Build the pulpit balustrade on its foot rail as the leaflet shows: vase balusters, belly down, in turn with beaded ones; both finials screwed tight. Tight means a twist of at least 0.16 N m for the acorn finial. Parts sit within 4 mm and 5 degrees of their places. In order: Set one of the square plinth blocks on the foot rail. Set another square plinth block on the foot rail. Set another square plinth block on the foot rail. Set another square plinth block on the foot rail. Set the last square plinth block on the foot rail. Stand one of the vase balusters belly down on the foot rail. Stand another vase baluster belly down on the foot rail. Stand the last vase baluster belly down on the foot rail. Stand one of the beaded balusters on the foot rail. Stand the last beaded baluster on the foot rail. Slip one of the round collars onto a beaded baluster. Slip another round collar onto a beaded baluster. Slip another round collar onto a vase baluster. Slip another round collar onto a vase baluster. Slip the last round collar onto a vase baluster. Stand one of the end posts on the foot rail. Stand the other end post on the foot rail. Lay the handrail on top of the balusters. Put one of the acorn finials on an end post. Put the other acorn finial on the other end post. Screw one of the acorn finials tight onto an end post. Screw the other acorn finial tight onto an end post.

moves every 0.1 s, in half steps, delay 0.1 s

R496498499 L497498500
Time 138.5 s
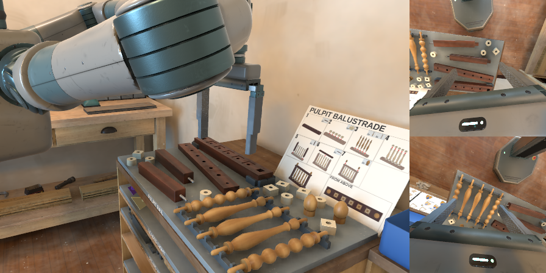C519 R512561413500600500429500571128e491506332 L456549529500600500429500570128e386489577

B502498494
B507492480
B514484463
B519477449
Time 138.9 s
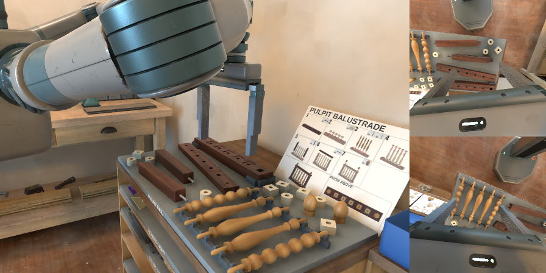C519 R513561407500600500432500573128e490506328 L461549526500600500432500573128e392489576

B522473440
B522473440
B519476447
B514482460
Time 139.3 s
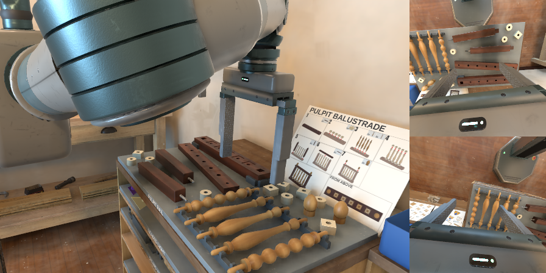C519 R522562380499600500446499584128e484506307 L492550505499600500445499584128e428490568

B507491478
hold
hold
hold
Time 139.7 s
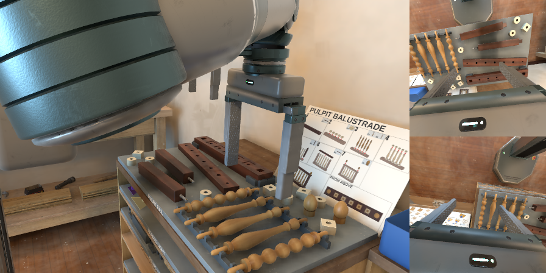C519 R521561370500600500450500587128e480506297 L498549497500600500450500587128e443489562

hold
hold
hold
hold
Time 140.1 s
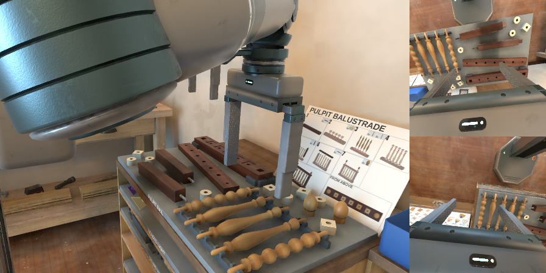C519 R522562370499600500450500587128e480506298 L499549497499600500450500587128e444489562

hold
hold
R497498500
hold
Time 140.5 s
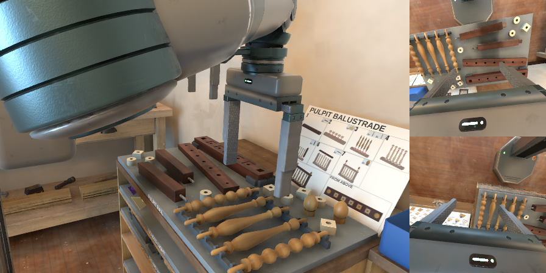C519 R521561371500600500450500587128e480506298 L498549498500600500450500587128e443489562

hold
hold
R496498502500502500500
R497500503503504500500
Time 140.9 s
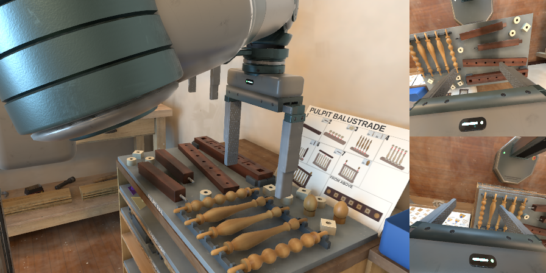C519 R522561371500600500450500587128e480506298 L498549497500600500450500587128e444489562

R502504504504510501500
R508508507507516501500e506518500
R511512512509522502500e511530499
R515516516510528503500e514536499
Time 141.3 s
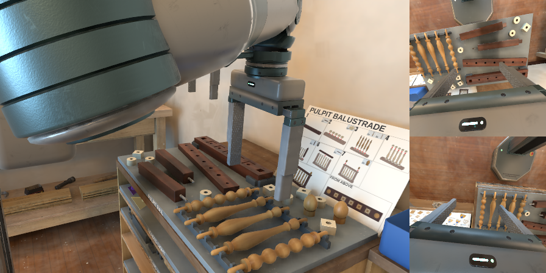C519 R523563371499600503456497590128e480507297 L498549497500600500450500587128e444489562

R518520518513534506500e516540500
R523524522515538507500e517542502
R526526528518542507500e519550503
R531530532516548509500e523550507
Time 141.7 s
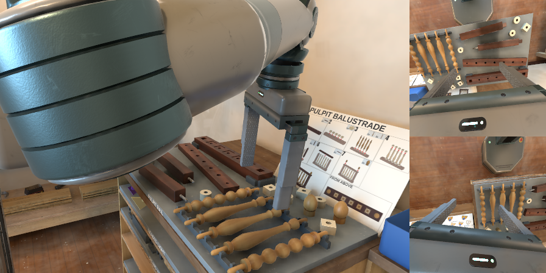C519 R527566375496599511476488596128e482512297 L498549497500600500450500587128e444489562

R534532537516552512500e528554508
R537534543517554514500e531552513
R539534550518554516500e535552517
R544534553517556517500e536552520
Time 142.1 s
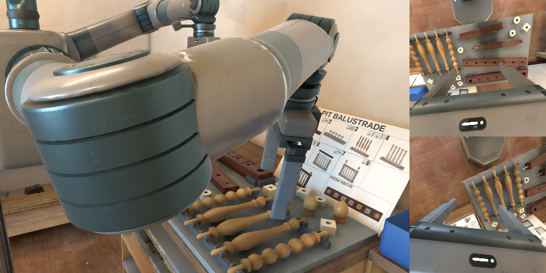C519 R533572381494597523508478597128e486521299 L498549497500600500450500587128e444489562

R545536558516558519500e542548525 Le503500497
R549536563514560520500e548546530
R552534571513562522500e552540537
R555534577510564525500e557534544 Le503500497
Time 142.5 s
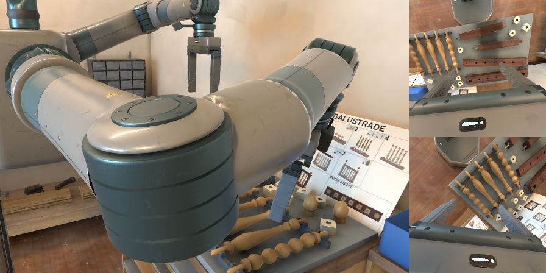C519 R541579391492594534543472586128e492529303 L498549497500600500450500587128e444489562

R555530574508560525500e557526547
R554526573506558524500e556516548
R554522573505558522500e555508550
R553520570503556521500e553500551
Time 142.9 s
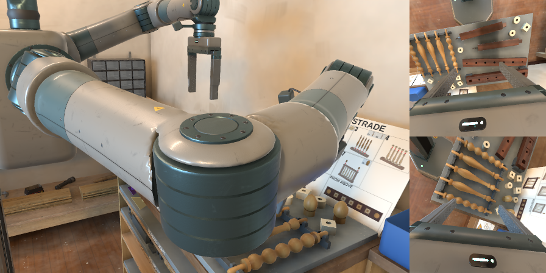C519 R551585404491591541574479563128e502534311 L499549497500600500450500587128e443489562

R555518568500556518500e554496554
R556514564498554517500e552490556
R554508560497552516500e548482552
R554504554497550513500e545472552
